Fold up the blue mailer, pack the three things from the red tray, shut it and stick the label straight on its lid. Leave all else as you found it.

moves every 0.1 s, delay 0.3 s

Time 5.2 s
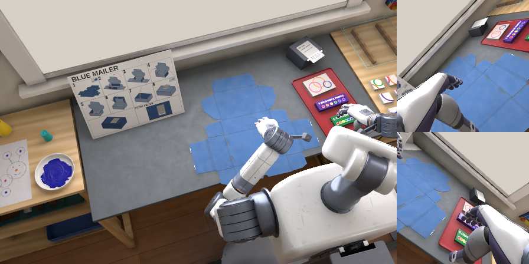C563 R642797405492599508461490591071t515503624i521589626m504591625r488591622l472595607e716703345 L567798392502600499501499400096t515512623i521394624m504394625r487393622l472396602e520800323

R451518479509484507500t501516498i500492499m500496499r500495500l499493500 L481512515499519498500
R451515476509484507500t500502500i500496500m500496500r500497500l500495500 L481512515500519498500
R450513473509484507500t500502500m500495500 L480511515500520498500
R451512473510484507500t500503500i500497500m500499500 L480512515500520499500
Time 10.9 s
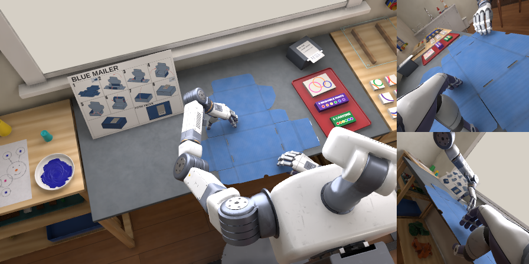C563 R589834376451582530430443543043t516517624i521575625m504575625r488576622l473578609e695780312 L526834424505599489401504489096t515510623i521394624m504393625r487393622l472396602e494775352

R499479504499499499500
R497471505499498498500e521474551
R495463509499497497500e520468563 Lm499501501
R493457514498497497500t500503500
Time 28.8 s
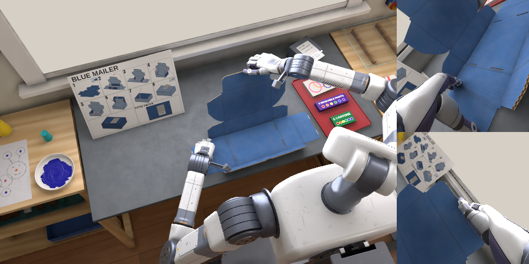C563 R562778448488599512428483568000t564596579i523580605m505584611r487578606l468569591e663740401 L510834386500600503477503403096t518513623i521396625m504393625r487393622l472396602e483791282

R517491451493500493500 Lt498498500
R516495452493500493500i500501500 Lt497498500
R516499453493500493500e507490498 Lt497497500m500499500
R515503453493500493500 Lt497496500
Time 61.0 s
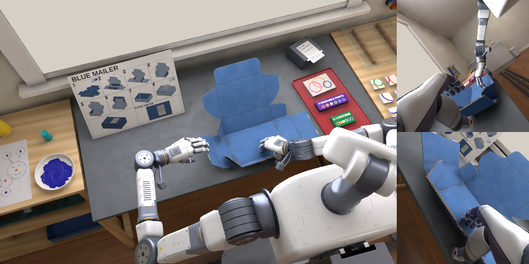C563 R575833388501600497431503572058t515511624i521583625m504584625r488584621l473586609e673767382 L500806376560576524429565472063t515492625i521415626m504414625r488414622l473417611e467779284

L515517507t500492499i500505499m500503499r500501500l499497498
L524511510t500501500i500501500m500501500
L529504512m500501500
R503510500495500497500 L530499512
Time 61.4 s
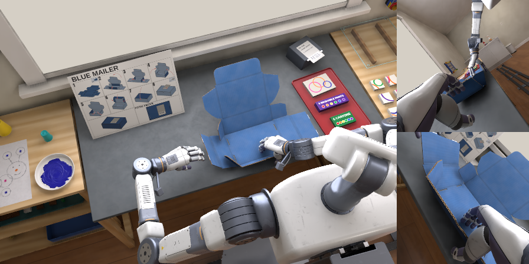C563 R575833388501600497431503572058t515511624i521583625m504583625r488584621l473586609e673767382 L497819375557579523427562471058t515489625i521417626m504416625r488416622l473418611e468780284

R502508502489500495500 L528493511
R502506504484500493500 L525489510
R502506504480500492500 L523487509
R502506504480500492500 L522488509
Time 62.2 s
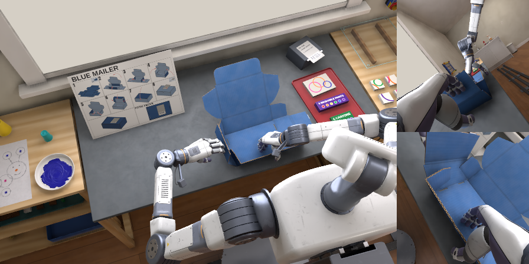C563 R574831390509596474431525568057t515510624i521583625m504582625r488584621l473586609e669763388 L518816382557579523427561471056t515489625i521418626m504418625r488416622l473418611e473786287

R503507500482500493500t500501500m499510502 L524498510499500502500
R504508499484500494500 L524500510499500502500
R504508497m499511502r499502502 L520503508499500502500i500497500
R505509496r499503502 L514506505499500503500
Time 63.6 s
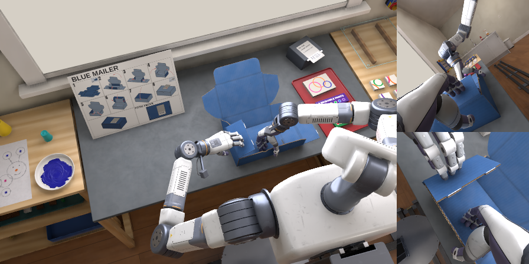C563 R573828392519582447436551557057t515511624i521583625m504582626r488581621l473586609e661758394 L535815388551583521422555469057t515489625i521417625m504417625r488416622l473418611e476788295

R504460490515500505500t500499500m500503500r500499500
R502448492517501506500m500492499r501496500
R500444496518500507500m500490499r502495499 Lm499500501
R494451512515500506500m500491499e504480506 Li500501500
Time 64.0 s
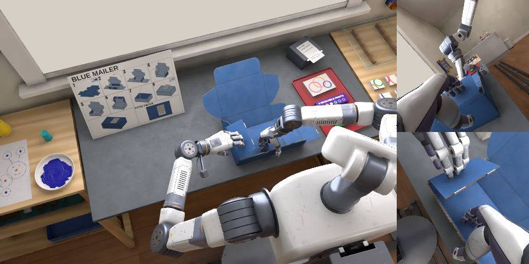C563 R575825390517586453435546560062t515511624i521583625m504594627r486588622l473586609e665756394 L535815389551583521422555469058t515489625i521415625m504417625r488416622l473418611e476789295

R486463531513501505500e495481510
R480475545510501504500e488485511 Li500502500m500501500
R478481550508501504500e485489510
R478483550507501504500e484491509
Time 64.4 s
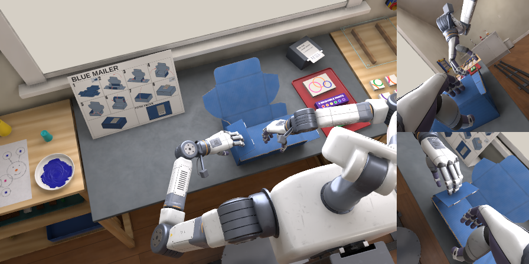C563 R574804390509597476432524569058t515510624i521583625m504585626r488584622l473586609e670749395 L535815389551583521422555469058t515489625i521415625m504416626r488416622l473418611e476788295

R477483551508502504500e483492509
R478483551508502504500
R478484551508502504500
R478484550508501504500 Li500501500m500502500
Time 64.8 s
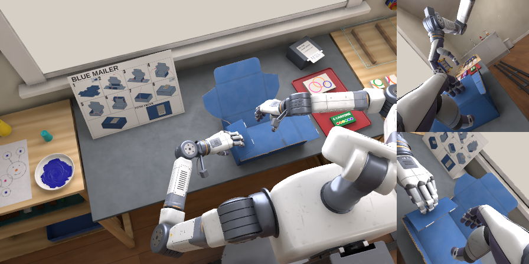C563 R566795409503599487432511573057t515510624i521583625m504583625r488583621l473586609e665744399 L535815389551583521422555469057t515489625i521417625m504416625r488416622l473418611e476788295

R478484550509501504500
R476483549508501504500e475491508
R474482549507502503500
R470482546505501502500
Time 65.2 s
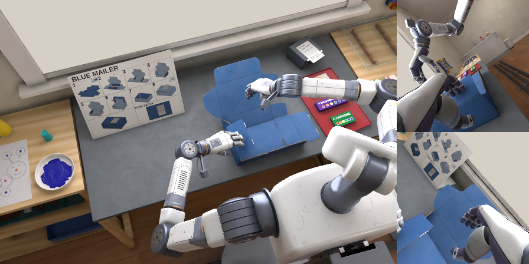C563 R556788430497600498434500575057t515510624i521583625m504583625r488583621l473586609e657741402 L536815389551583521422555469057t515489625i521417625m504416625r488416622l473418611e476788295

R465481542
R467484535
R473486528
R484492517 Lm501502500
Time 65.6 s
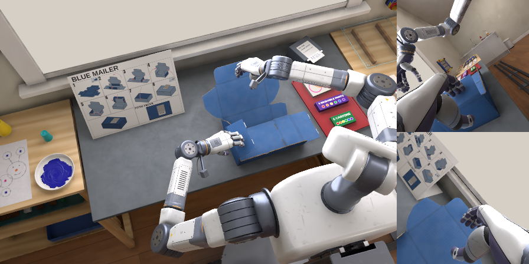C563 R546781451494600507435490575057t515510624i521583625m504583625r488583621l473586609e645738405 L536815389551583521422555469057t515489625i521417625m504417625r488416622l473418611e476788295

hold
hold
R500501500 Lm500502500
Lm500502500
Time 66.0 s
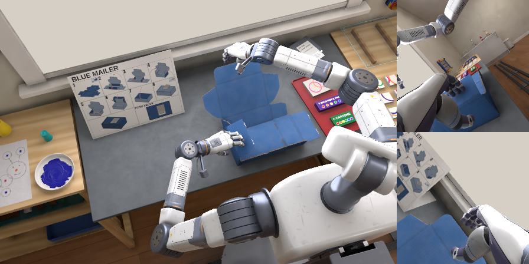C563 R535775462493599508435490575057t515510624i521583625m504583625r488583621l473586609e630734406 L535815389551583521422555469057t515489625i521417625m504417625r488416622l473418611e476788295

hold
hold
hold
R501500500
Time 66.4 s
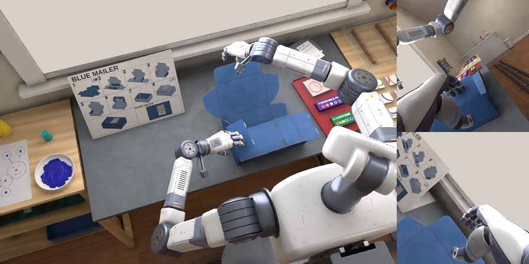C563 R534775462493599508435489575057t515510624i521583625m504583625r488583621l473586609e629734406 L536815389551583521422555469057t515489625i521417625m504417625r488416622l473418611e476788295

hold
R501500500
hold
Lm499501500
hold
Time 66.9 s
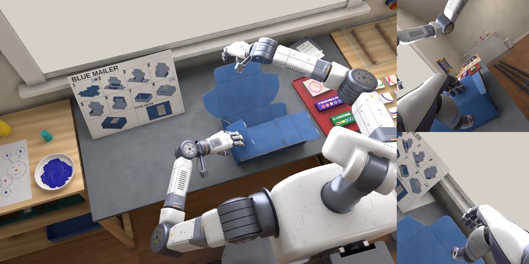C563 R535775462493599508435489575057t515510624i521583625m504583625r488583621l473586609e630734406 L535815389551583521422555469057t515489625i521417625m504417625r488416622l473418611e476788295

R497504504499500499500
R489517515497500497500
R482529524495500496500 Lm500501500
R485537516493500494500
R494536500492500493500
R504517483493500494500e498501499
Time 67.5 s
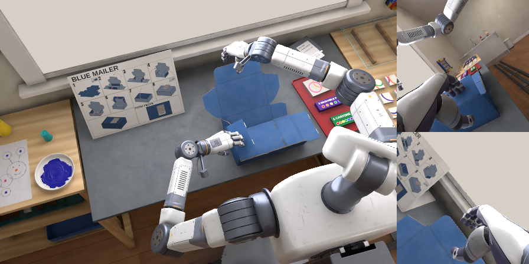C563 R533777464495600506435492575057t515510624i521583625m504583625r488583621l473586609e626734406 L536815389551584521422555469056t515489625i521417625m503418625r488416622l473418611e476788295

R511493472496500496500
R513475468498500498500 Li500502499
R512472468498500498500 Lm501500500
R510473468497500498500
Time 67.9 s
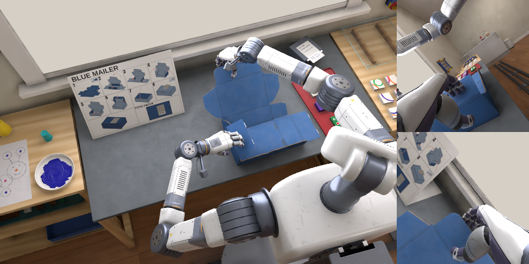C563 R530790465503600496435505575057t515510624i521583625m504583625r488583621l473586609e614737403 L535815389551583521422555469057t515489625i521417625m504417625r488416622l473418611e476788295

R510474467496500497500 Li500499500
R511476466496500497500e519486503 Li500498501
R512478465497500497500
R513482464497500497500
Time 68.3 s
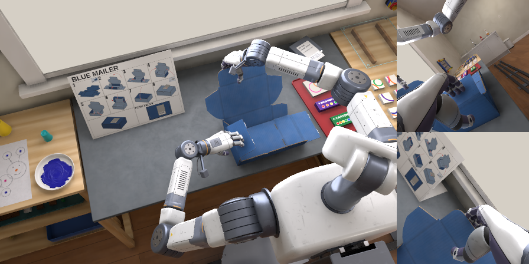C563 R535780452506600493435509575058t515510624i521583625m504583625r488583621l473586609e625733406 L535815389551584521422555469056t515489625i521419625m504417625r488416622l473418611e476788295

R512484463497500498500
R512487463496500498500 Li500501500
R513489462496500497500
R513491461496500497500e509492501 L502504502499500502500m499500500
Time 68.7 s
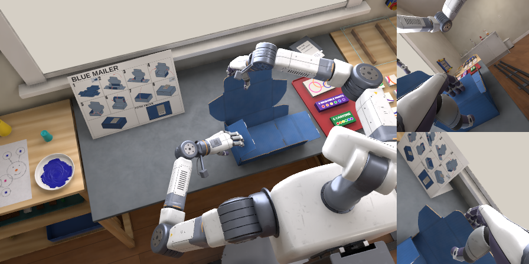C563 R540771438510599489435515575058t515510624i521583625m504583625r488583621l473586609e632728407 L535815389551584521422555469057t515489625i521416625m505417625r488416622l473418611e476788295

R512493463497500497500 L503508503498499504500e498500505
R508497476i499499500 L502511503497499506500i500502500
R503498491 L500510502498499507500i500501500
R499495504 L500509501498500505500
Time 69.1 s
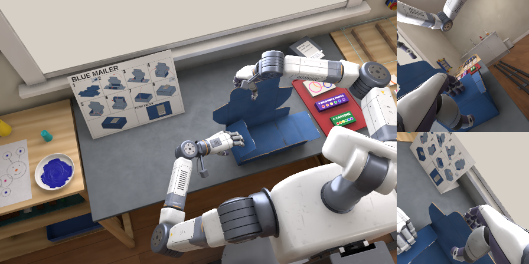C563 R545766422513598485436520574058t515510624i521584625m504583625r488583621l473586609e637726408 L536815389551584520422554469057t515489625i521416625m505417625r488416622l473418611e476789295

R496487511
R496477509 Ll499496499
R498472503i501500500 Lm500503501
R500478499
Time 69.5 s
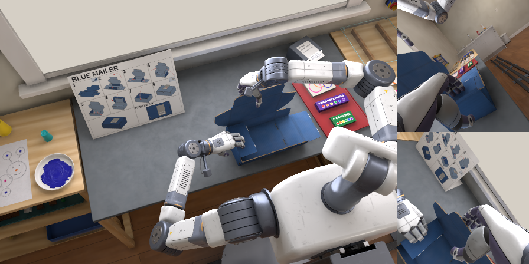C563 R548764416515598483436522574058t515510624i520583625m504583625r488583621l473586609e639724408 L536818389544588518419548467058t515489625i521417625m504415625r488416622l473418611e475788297

hold
hold
Lm500503500
Lm499503500
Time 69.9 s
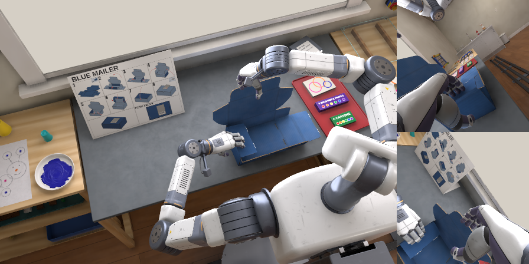C563 R547755418515598483436522574057t515510624i521583625m504583625r488583621l473586609e637719408 L536819389544588518418548467057t515489625i521417625m504416626r488416622l473416611e475788297

Lt500498500r500502500l500495499
L502502500499500502500t500496500m500501500r500505500l500498499
R500500501 L507502500l500499499
L509502500499501503500t500496500r500505500l500502499
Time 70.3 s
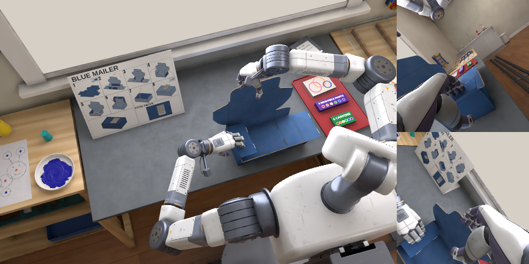C563 R547755418515597483436522574057t515510624i521583625m504583625r488583621l473586609e637719408 L536819389544588518418548467057t515489625i521417625m504416626r488416622l473416611e475788297

L510501498499501503500t500496500r500505500l500503499
L508500498500499503500t500496500r500505500l500503500
L508501497501498504500t500496500r499500500l500505500
L508505497501497508500t499496500r500499500l500505500
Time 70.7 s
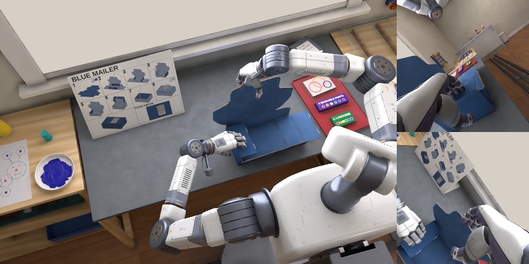C563 R547755418515597483436522574057t515510624i521583625m504583625r488583621l473586609e637719408 L538819389543589517417546468053t515485625i521418625m504416625r488421622l473415610e476788298

L507511497500497514500t499496500
L506516498500497518500t500496500l500505500
L504519499500498519500t500495500l500505500
L502520500500498519500t500495500l500505500
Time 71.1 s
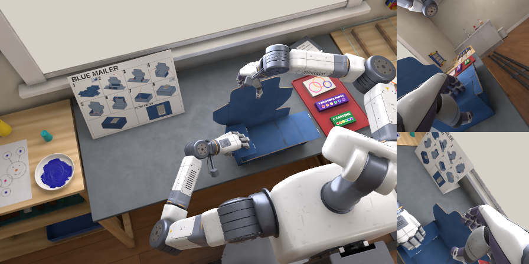C563 R547755418515597483436522574057t515510624i521583625m504583625r488583621l473586609e637719408 L541819388536591519415541466048t515481625i521418625m504417626r487423622l473420609e476788297

L500523499499498520500t500497499i500503500l500495500
L497525498498498518500t501493498i500507500m500505500r500501500
L494526498497499514500r500501500
L492526498
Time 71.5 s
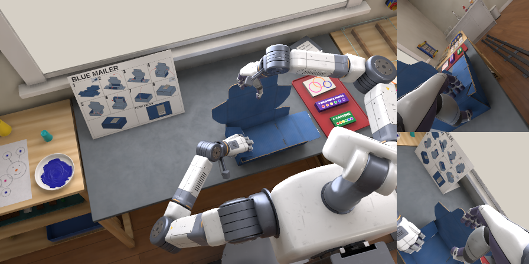C563 R547754418515598483436522574057t515510624i521583625m504583625r488583621l473586609e637719408 L543824388513597522409521464049t515478625i521414625m504413625r487420622l473426609e476788300

L490526498495499507500
L490525497
L490524498494499506500
L490523498494499505500t501493499r501501500
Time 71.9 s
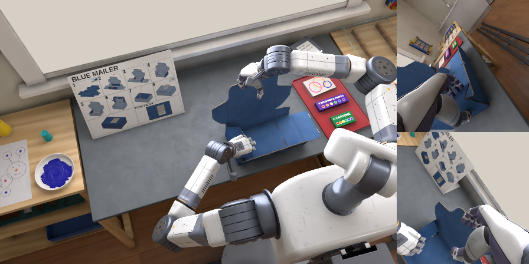C563 R547754417515598484436522574057t515510624i521583625m504583625r488583621l473586609e637719408 L543824388501597526408511463053t515478624i520410624m503410625r487419621l473420609e477789301

L490523498495498504500
hold
hold
hold
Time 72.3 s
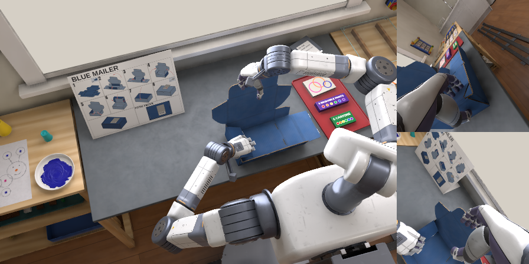C563 R547754417515598484436522574057t515510624i521583625m504583625r488583621l473586609e637719408 L543824388502596526408512463053t514477624i520409624m503409625r487418621l473420609e477788300

R510503497501495502500t500508500i500495500m500495500r500495500l500492500 L492519499
R522505491503491505500t500510500l500490500 L493517499495499505500
R536507485506487507500t500505500i500495500m500495500r500495500l500496500 L495515500496499504500r500501500
R541508482507485508500t500504500i500495500m500495500r500495500l500496500 L496512500497500503500
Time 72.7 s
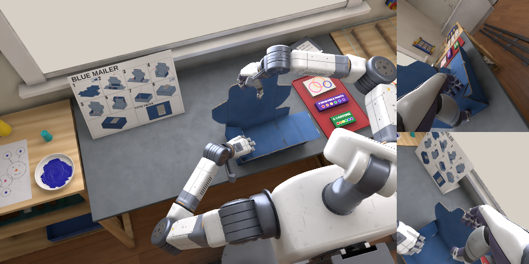C563 R547754417515598484436522574057t515510624i521583625m504583625r488583621l473586609e637719408 L543825388503596527409514462053t514476624i520408624m503408625r487417621l473420609e476788299

R538510481506483508500t500502500i500495500m500495500r500495500 L497510501498500503500
R530514484505482507500t500503500i500498500m500499500 L497508501
R514522488504481505500t501517497i499492499m500496499 L497508501498499503500
R499528493502480503500t500507499i500496500
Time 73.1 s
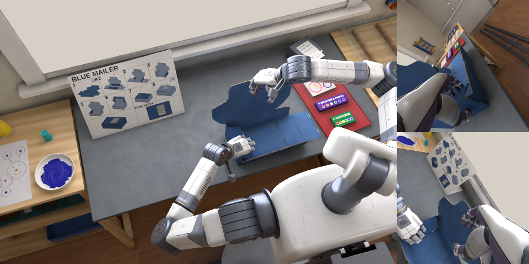C563 R559756412508599493424511564044t515518624i521577625m504577625r488578621l473578609e655724405 L543824388504596527409515462052t514476624i520409624m503409625r487417621l473420609e476788299

R485534497501479501500t501516496i500490498m500494498
R478536500500480500500t499491501i500503500m500501500
R474538500500480499500m500502501
R474538500500480499500i500506501
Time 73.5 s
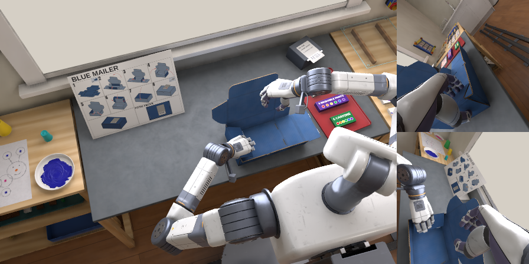C563 R567764406501600500409500541027t516529623i521570625m504572625r488574621l473575609e670732400 L543824388504596527409515462052t514478624i520411625m504410625r487417621l473420609e477789299

R474538500500479500500t500495501e476515504
R474538500500479500500
R474537500500480500500
R474537500500480500500
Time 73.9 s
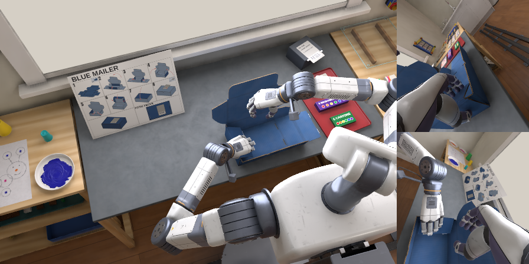C563 R557779406501600501401501514035t515522624i521572625m504573625r488574621l473575609e662740401 L543824388504596527409515462052t514478624i521411625m504410625r487417621l473420609e477789299

R475539500501480500500
R477541500501481500500
R484540500501488500500
R493537501500495500500
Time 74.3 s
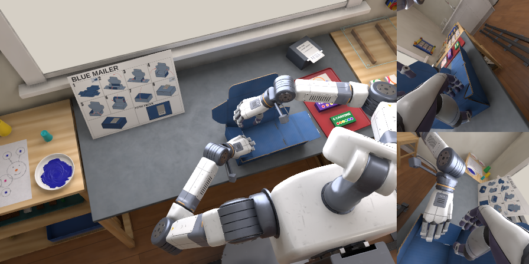C563 R547794405501600501401501485037t515520624i521573625m504573625r488574621l473575609e651746402 L543824388504596527409515462052t514478624i521411625m504410625r487417621l473420609e477788299

R499530501
R500521501500499500500
R499511501
hold
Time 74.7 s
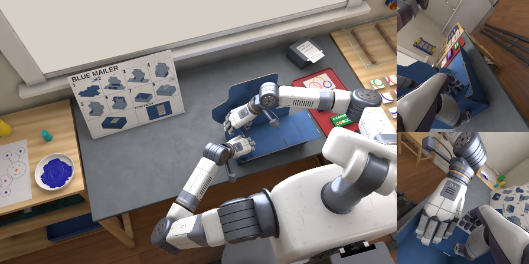C563 R540809405501600502405502468037t515520624i521573625m504573625r488574621l473575609e642754400 L543824388504596527409515462052t514478624i521411625m504410625r487417621l473420609e477788299

Ri500504501
Rm500502501
Ri500505502
Ri500506502 L497506501498500502500t501496500i500505501m500504500
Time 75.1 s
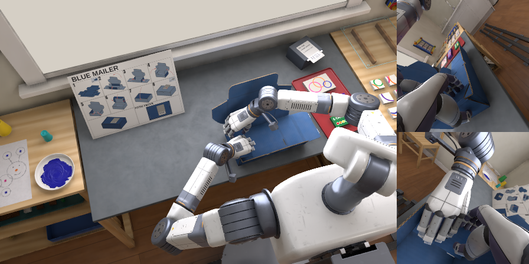C563 R540813405500600502406501467035t515520624i521570624m504572625r488574621l473575609e641756399 L543824388504596527409515462052t514478624i520411625m504411625r487417621l473420609e477788299

Ri500507502m500503502 L499502502499500501500t501500500i500501500m500501500
Ri500508501m500503501 L500500502500500500500t500502500i500498500m500498500r500498500l500498500
Ri500509501 L500499502t500503500i500497500m500496500l500496500
L501491497r500498500
Ri500510501 L504477489m500501500
Rm500502501 L506472484501495500500m500505500
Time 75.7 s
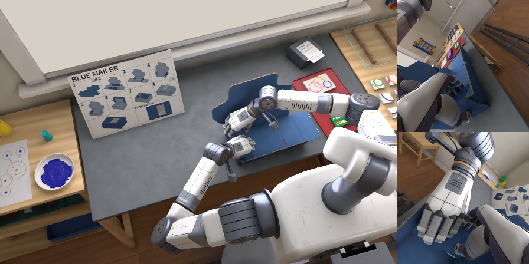C563 R540813405500600502406500467035t515520624i521569625m504572625r488574621l473575609e641757399 L543824388504596527409515462054t514480625i520410625m504411626r487417621l473420609e477789299

Ri500509501m500502501 L506478485502488499500i500503500m500508500e509506479
R501507501i500509502 L505488489503482497500i500506500e519512472
Rm500501501 L503494494503480497500t500498499e526515471
L502497497503479497500t501497499
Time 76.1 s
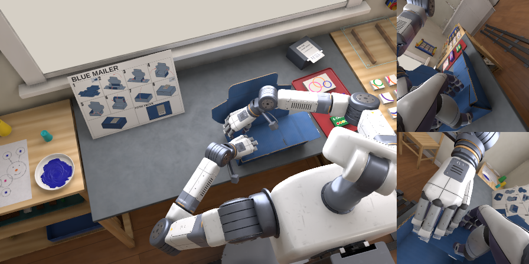C563 R540813405500600502406500466037t515520624i521572625m504574625r488574621l473575609e641756399 L545817384503596528410515460060t514483625i520408625m504410626r487415621l473416609e476788297

Rm500499500 L502499499503479497500
Ri499502500m500498499 L502499499504480498500t501508500l500497500
Ri499495500 L502499498504480498500i501501501
Rt500505499i499506499m500497499r500502500l500503500 L503498498504480498500t500509501i501502501
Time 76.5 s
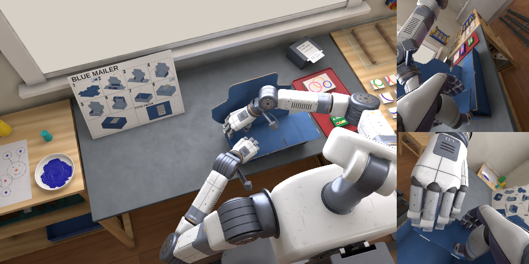C563 R540813405499600502406500467041t515520624i521579626m504575626r488574621l473575609e641756399 L546813381499595532424520438052t514482624i520413625m504415626r487415621l473416609e485793286

Rt502521495i499495499m500494498 L503499498503479498500t500504500
Rt504534488i499486498m500490497l500502500 L502498498503479498500
Rt505538485i499479498m500490497 L502499498504480498500e546500478
Rt504531487r500499500l500499500 L501499498504480498500e534498484
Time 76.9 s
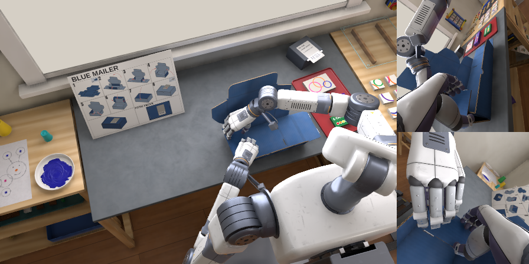C563 R540813405499600501406499467043t515521624i521584626m504573625r488574621l473576609e641757399 L547812380493593536445526421059t515489624i521414626m504415626r487415621l472413609e502798275

Rt497473509i501495501m500509503r500498500l500498500 L501499498504480498500e526498489
Rt496464513e500497501 L503498499504480497500e523498493
Ri501504502 L504498499503480498500e521498496
Ri501504501 L502502501503480498500e518499500
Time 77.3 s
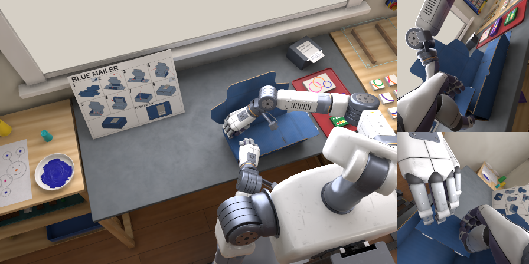C563 R540813405499600502406500467000t519557611i520571624m504563622r488576621l473578609e641757399 L547811379485592537471532410060t515490624i521415626m504415626r487415621l472413609e520799266

Ri501503501 L500510504503482498500e515501504
L497516509503487498500e504504509
L495518514501493499500e489507517
L494516517e478508523
